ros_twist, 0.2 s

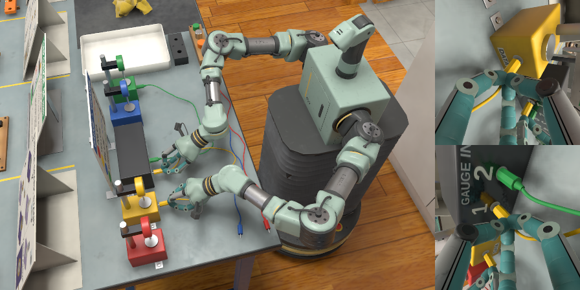R 653 74 57, 78 10 -62, -62 27 -74, 0, tips 0 -4 144, 8 3 146, -6 4 146. L 654 204 58, 77 -19 -61, 64 20 74, 0, tips 0 3 145, 7 -4 146, -8 -3 146. Base. Camera 650 810 1216, -13 -55 -82, -97 24 0

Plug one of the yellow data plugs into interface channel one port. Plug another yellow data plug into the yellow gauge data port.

right_twist: {linear: {x: 0.020, y: -0.002, z: -0.001}, angular: {x: 0.00, y: 0.00, z: 0.00}}
right_gripper: {position: 0.038}
right_thumb: {thumb_x: 0.000, thumb_y: 0.000, thumb_z: 0.000}
right_index: {index_x: 0.000, index_y: 0.000, index_z: 0.000}
right_middle: {middle_x: 0.000, middle_y: 0.000, middle_z: 0.000}
left_twist: {linear: {x: 0.016, y: 0.000, z: 0.001}, angular: {x: 0.00, y: 0.00, z: 0.00}}
left_gripper: {position: 0.039}
left_thumb: {thumb_x: 0.000, thumb_y: 0.000, thumb_z: 0.000}
left_index: {index_x: 0.000, index_y: 0.000, index_z: 0.000}
left_middle: {middle_x: 0.000, middle_y: 0.000, middle_z: 0.000}
cmd_vel: {linear: {x: 0.000, y: 0.000}, angular: {z: 0.00}}
